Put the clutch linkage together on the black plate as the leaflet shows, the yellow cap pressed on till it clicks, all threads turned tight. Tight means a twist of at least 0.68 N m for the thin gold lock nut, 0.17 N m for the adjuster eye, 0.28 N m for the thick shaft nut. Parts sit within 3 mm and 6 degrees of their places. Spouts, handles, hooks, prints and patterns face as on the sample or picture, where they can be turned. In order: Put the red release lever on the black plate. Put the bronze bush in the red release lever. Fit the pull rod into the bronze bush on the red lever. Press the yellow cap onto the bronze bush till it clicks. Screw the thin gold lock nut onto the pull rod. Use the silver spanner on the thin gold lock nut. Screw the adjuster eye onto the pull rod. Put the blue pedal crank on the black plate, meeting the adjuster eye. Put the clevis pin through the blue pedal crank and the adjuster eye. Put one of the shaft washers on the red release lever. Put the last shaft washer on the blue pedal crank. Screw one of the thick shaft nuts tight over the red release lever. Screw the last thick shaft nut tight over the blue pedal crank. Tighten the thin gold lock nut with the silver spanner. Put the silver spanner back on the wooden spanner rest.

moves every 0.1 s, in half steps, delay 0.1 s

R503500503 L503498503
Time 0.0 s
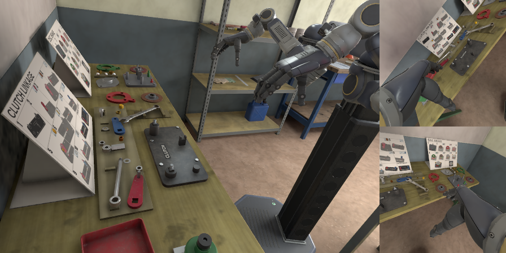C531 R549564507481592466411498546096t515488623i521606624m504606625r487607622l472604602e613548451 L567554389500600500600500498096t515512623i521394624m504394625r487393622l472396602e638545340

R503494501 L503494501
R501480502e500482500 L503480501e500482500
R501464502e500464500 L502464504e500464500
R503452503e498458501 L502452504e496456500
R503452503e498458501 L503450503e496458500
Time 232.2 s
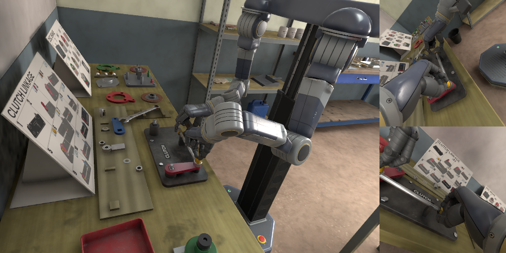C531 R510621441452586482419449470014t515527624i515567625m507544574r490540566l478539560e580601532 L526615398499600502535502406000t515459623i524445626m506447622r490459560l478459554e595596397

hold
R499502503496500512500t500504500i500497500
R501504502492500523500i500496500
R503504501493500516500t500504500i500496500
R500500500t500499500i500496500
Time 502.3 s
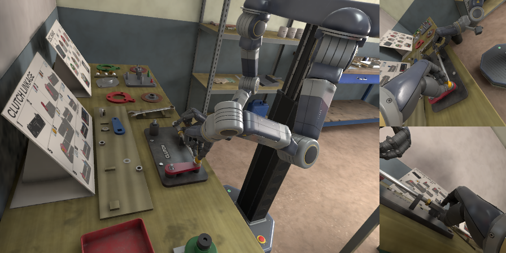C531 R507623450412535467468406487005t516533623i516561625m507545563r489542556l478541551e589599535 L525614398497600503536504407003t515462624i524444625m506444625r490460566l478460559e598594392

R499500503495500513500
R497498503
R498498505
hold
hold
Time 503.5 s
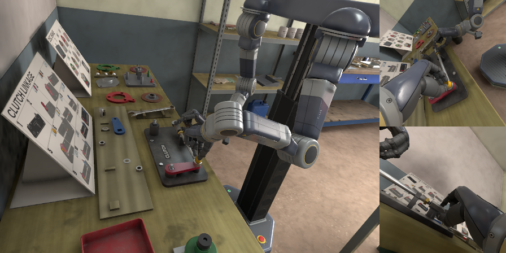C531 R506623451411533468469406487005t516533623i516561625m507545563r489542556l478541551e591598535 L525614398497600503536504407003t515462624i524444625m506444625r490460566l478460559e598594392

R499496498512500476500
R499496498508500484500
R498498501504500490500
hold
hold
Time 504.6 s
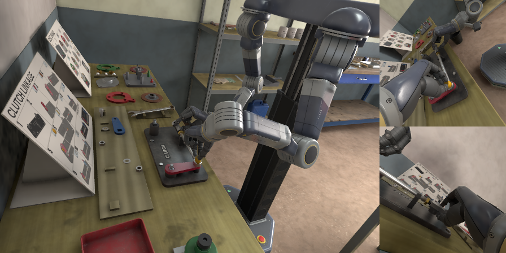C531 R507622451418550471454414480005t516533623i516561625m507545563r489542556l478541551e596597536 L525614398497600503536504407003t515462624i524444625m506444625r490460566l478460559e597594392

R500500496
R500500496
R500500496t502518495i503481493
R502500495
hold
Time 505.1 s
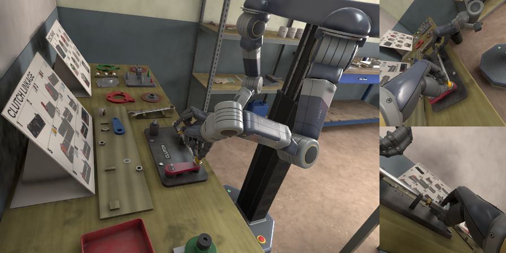C531 R507622450418550472454414481006t516532624i517561625m507545563r489542556l478541551e596597536 L525614398497600503536504407003t515462624i524444625m506444625r490460566l478460559e597594392

hold
hold
R501502497496500510500
R502504499493500520500
R502506499493498525500
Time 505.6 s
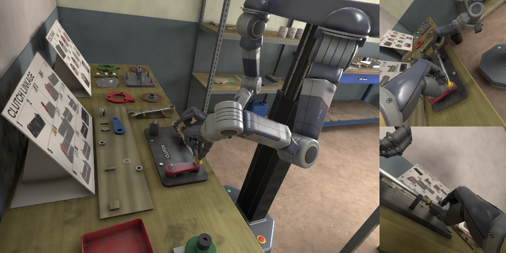C531 R507622450416545471458411483006t516532624i517561625m507545563r489542556l478541551e595597536 L525614398497600503536504407003t515462624i524444625m506444625r490460566l478460559e597594392

R502506499491498525500
R502504499491500525500
R500504500492500523500
R498502501495500515500t502516494i501479491
R499500503 Lm501485507
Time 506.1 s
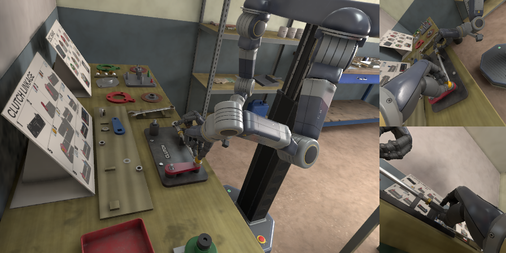C531 R507623450408524467479403490005t517534624i516562626m507545563r489542556l478541551e585600533 L525614398497600503536504407003t515462624i524444625m506444625r490460566l478460559e598594392

R498498505
R497498508
R495498509
R497500508t502518494i503481493
hold
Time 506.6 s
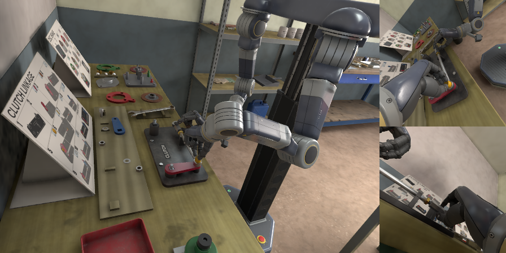C531 R507623451408523468479403490006t517531624i516559625m507545563r489542556l478541551e586600533 L525614398497600503536504407003t515462624i524444625m506444625r490460566l478460559e598594392

hold
hold
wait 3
Re489502505
R499498498501500497500
R499496498506500482500 Lm501485507
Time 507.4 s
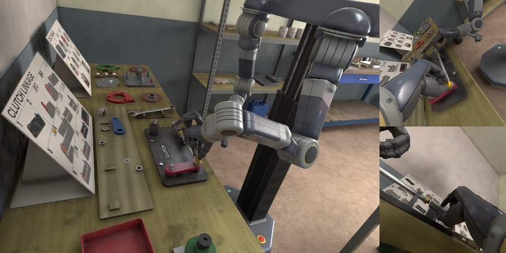C531 R507623452408523468479403490006t517531624i516559625m507545563r489542556l478541551e585600534 L525614398497600503536504407003t515462624i524444625m506444625r490460566l478460559e597594392

R498494501511500469500
R498492501514500466500
R497492499514500466500
R497494499512500465500
R497494499512500465500t500520494
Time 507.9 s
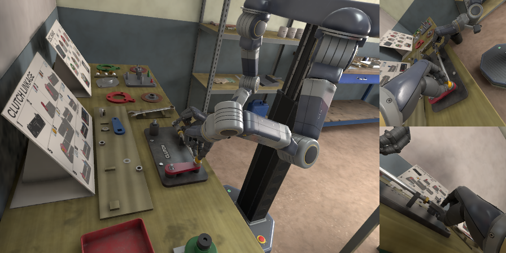C531 R506622452419551472453414480006t517531624i516559625m507545563r489542556l478541551e596597538 L525614398497600503536504407003t515462624i524444625m506444625r490460566l478460559e597594392

R497494497512500467500
R497494497512500467500
R495494498513500464500e533492465
R495492498514500466500
R495494498512500467500
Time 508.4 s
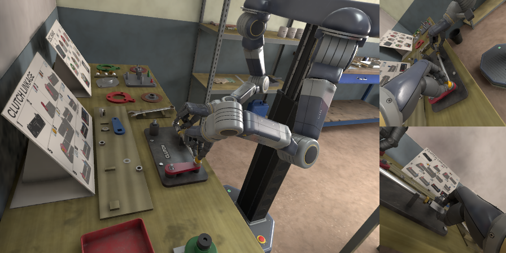C531 R506622452440578480428437471006t516531625i516560625m507545563r489542556l478541551e604594530 L525614398497600503536504407003t515462624i524444625m506444625r490460566l478460559e597594392

R493496499512500467500
R494498496513498464500
R496498495513498464500
R496498495513500464500
R496498495513500464500
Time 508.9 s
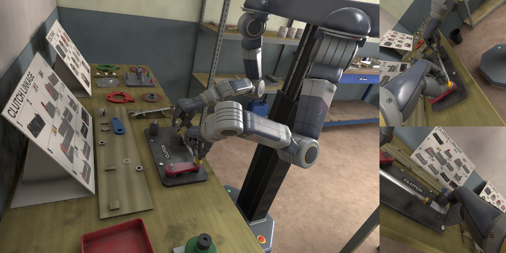C531 R505621452465593489413464466006t516532625i516560625m507545563r489542556l478541551e594599527 L525614398497600503536504407003t515462624i524444625m506444625r490460566l478460559e597594392

R495498498513498464500
R495500498513500464500
R493500499513500464500
R493500499512500465500
R495498498512500465500
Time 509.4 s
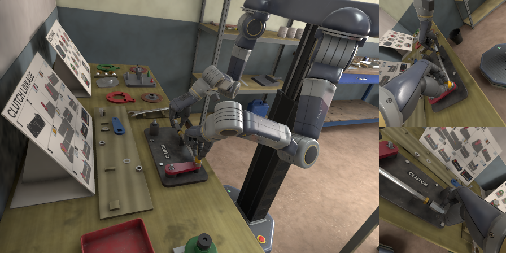C531 R505622451501600503407502463006t516532625i516560625m507545563r489542556l478541551e557601525 L525614398497600503536504407003t515462624i524444625m506444625r490460566l478460559e598594392

R494498496513500464500 Lm501484507
R494500496513500464500
R494500496512500465500e431472479
R494500496512500465500
R493500499511502469500
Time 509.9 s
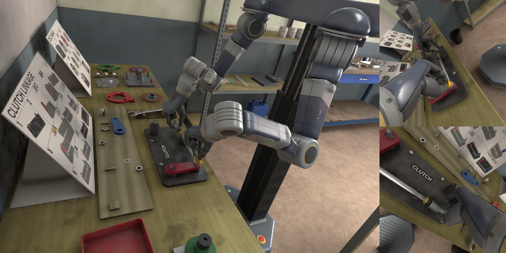C531 R505622451533593515414536465006t516532624i516560625m507545563r489542556l478541551e536594519 L525614398497600503536504407003t515462624i524444625m506444625r490460566l478460559e598594392

R497500499506500482500
hold
hold
hold
R501500497498500501500
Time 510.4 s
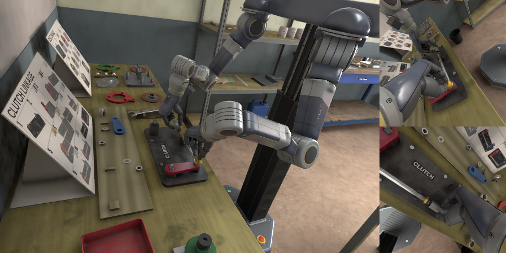C531 R504622451543588518418547467006t516532624i515560625m507545563r489542556l478541551e533592517 L525614398497600503536504407003t515462624i524444625m506444625r490460566l478460559e598594392

R500500496496500500500
R501500497494498500500
R501500497494498500500
hold
hold
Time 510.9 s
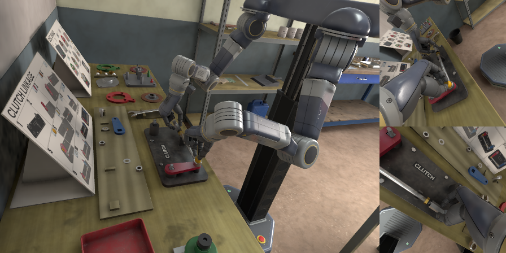C531 R505622451543589515419546464006t516532624i515560625m507545563r489542556l478541551e535593518 L525614398497600503536504407003t515462624i524444625m506444625r490460566l478460559e598594392

R499498498
hold
R500500496
R501500493
R503498492
R503498492
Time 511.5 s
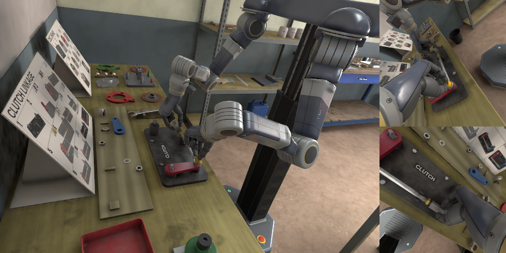C531 R505622449543589515418546464006t516532624i515560625m507545563r489542556l478541551e534593517 L525614398497600503536504407003t515462624i524444625m506444625r490460566l478460559e598594392

hold
R500498496 Lm500484507
hold
hold
R501500497498500501500
Lm501484507
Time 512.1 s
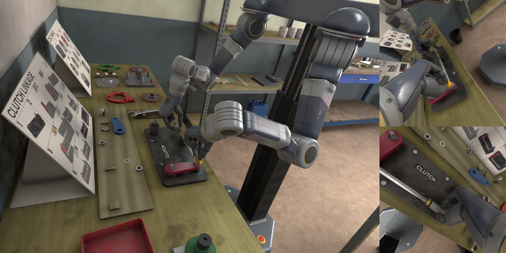C531 R505622449543589515418545464006t515532624i515560625m507545563r489542556l478541551e534593517 L525614398498600503536503407003t515462624i524444625m506444625r490460566l478460559e598594392

hold
hold
R499500498505500487500
R497502497511500474500
R496504495512498467500
R496502495511498469500
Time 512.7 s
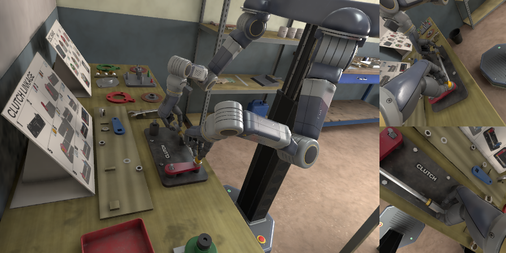C531 R505622449554582519425557467006t515532624i515560625m507545563r489542556l478541551e529589513 L525614398498600503536503407003t515462624i524444625m506444625r490460566l478460559e598594392

R498500496506500482500
hold
hold
R501498497500500500500t501514495i503486495
Rt500505499i501495499
Rt500499500i500501500
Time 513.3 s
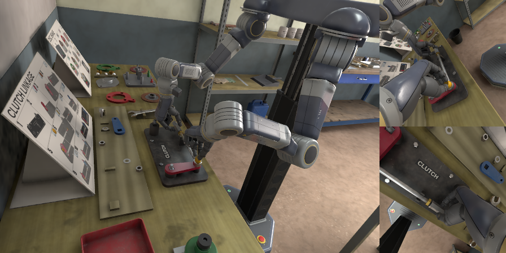C531 R505622449563574523432567469006t515532624i516561626m507545563r489542556l478541551e527587511 L525614398498600503536503407003t515462624i524444625m506444625r490460566l478460559e598594392

Rt500498500i499502500
Rt500497500i499503500
Rt501496500i500503500 Lm501484507
Rt500496500i500503500m500498503r500500503l500499502
Rm500499504r500499504l501498505
Rm499499508r500498507l500499504
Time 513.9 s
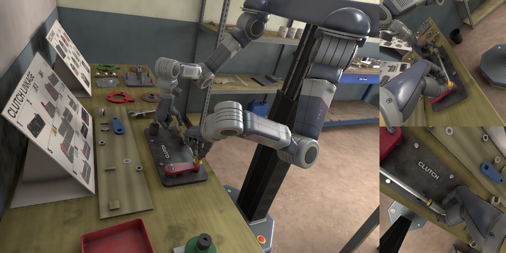C531 R505622448563575523432566469013t515527625i515566626m507544565r490542557l478541552e527587511 L525614398497600503536504407003t515462624i524444625m506444625r490460566l478460559e598594392

Rr500500504
Rm500500503r500500503l500500502
Rm500500502r500500502
Rt500501500m500500502r500500502
Rr500500502l501500502
Rm500500502r500500502
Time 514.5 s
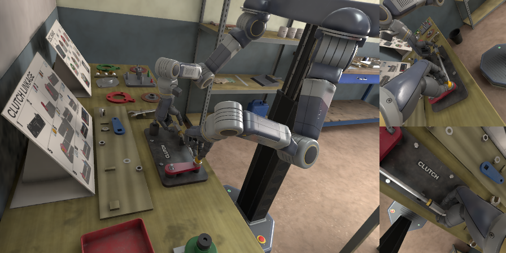C531 R505622449563575523432566469014t515527625i515567626m506543572r490541564l478540557e527587511 L525614398497600503536504407003t515462624i524444625m506444625r490460566l478460559e598594392

Rm500500502
R502498499497500508500r500499501l500500501
R504496498493500516500
R507496497493502525500
R507494497491502532500
R508494494488502535500
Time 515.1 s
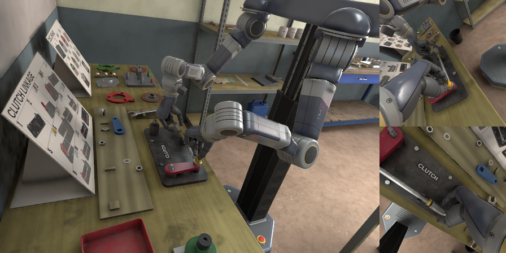C531 R505621448551584518423555467013t515527625i515567626m506543574r490540566l478539559e532591514 L525614398497600503536504407003t515462624i524444625m506444625r490460566l478460559e598594392

R510494494487502536500e535522527
R511494495488502535500
R509496496488502535500
R508496494488502535500
R508496494488500535500
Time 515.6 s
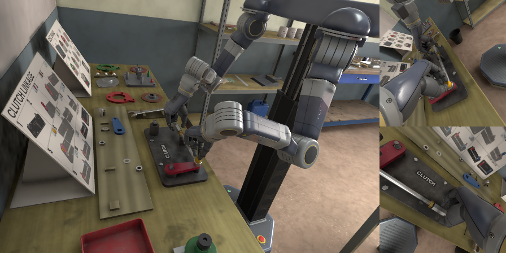C531 R507620446521598506409521464013t515527625i515567626m506543574r490540566l478540559e544597521 L525614398497600503536504407003t515462624i524444625m506444625r490460566l478460559e598594392

R511496495488500535500
R511496495488502535500
R509496496488502535500
R508498494488502533500
R508498494490502528500
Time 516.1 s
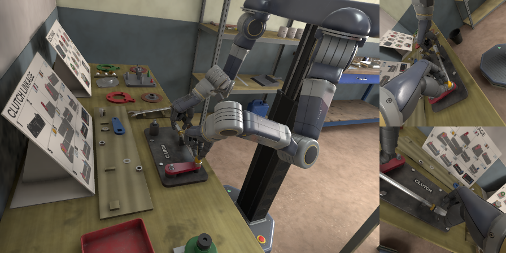C531 R508619445488599495408487464013t515527625i515567626m506543574r490540566l478540559e565602526 L525614398497600503536504407003t515462624i524444625m506444625r490460566l478460559e597594392

R506498498493500520500
R504500498498500512500
hold
R500502500500500500500
hold
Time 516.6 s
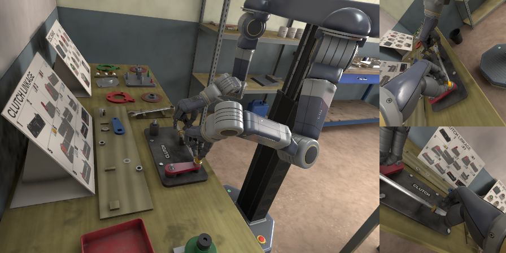C531 R509619444475596491410474466013t515527625i515567626m506543574r490540566l478540559e574602526 L525614398497600503536504407003t515462624i524444625m506444625r490460566l478460559e597594392

hold
R508502503
R516506508
R513516505
R504524500
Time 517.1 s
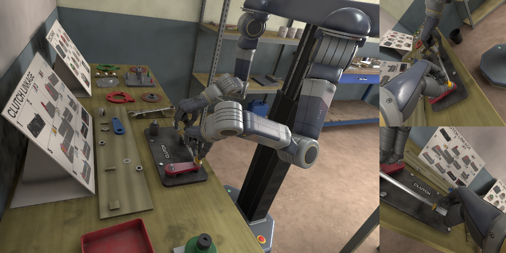C531 R511620445476596491410474466013t515527625i515568626m506543574r490540566l478540559e580602526 L525614398497600503536504407003t515462624i524444625m506444625r490460566l478460559e597594392

R496530500i500498499
R490530497 Lm501485507
R484520493i500495499
R478506489i500496499
R475494491i500499500
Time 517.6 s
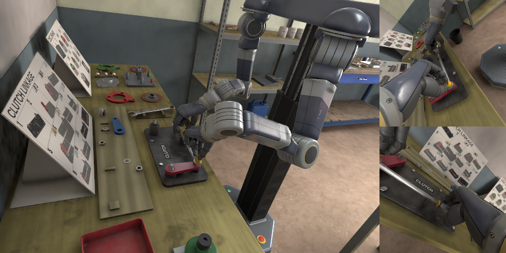C531 R509625444475596491410474466013t515527625i515567625m506543574r490540566l478540559e580602526 L525614398497600503536504407003t515462624i524444625m506444625r490460566l478460559e597594392

R477488492
R487482495
R497474497
R503470501t500506499
R508472503t500508498
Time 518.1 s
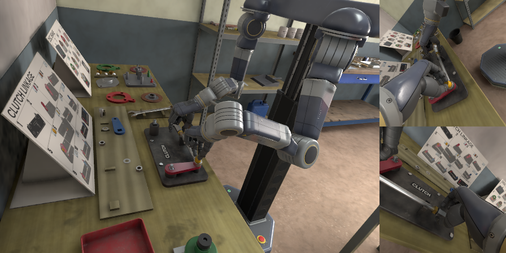C531 R505621443476597491410474466019t515521625i515566625m506543574r490540566l478540559e570603526 L525614398497600503536504407003t515462624i524444625m506444625r490460566l478460559e597594392

R516482507t500509498
R523494508t501509498
R525504509
R523512508t500499500
R510520504t500497501e542496498
